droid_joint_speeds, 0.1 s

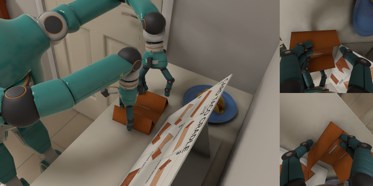R joints 122 2 -74 56 95 -91 -57, 436 212 26, 0 0 -100, -72 69 0, 72, tips 0 -45 146, 12 44 147, -12 44 146. L joints 66 103 -36 118 -77 73 45, 459 342 68, 24 -17 -96, 97 13 22, 72, tips 0 45 146, 12 -44 146, -12 -44 147. Torso joints 417. Base. Camera 797 -266 686, -41 61 -68, 81 59 5

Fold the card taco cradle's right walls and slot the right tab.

[0.03, -0.09, 0.01, -0.16, 0.00, -0.01, -0.06, 0.44, 0.000, 0.000, 0.000, 0.000, 0.000, 0.000, 0.000, 0.000, 0.000, 0.01, -0.01, 0.00, 0.00, -0.01, 0.01, 0.01, 0.42, 0.000, 0.000, 0.000, 0.000, 0.000, 0.000, 0.000, 0.000, 0.000, 0.000, 0.000, 0.000, 0.00]
